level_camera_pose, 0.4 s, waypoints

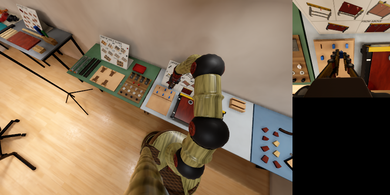R 261 902 514, 0 100 1, 90 1 -44, 13. Base. Camera 1053, 0 92 40, 100 0 0
R565726379500600501590501456013 B500500500

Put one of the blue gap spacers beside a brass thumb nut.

R598726358500600501590500456000
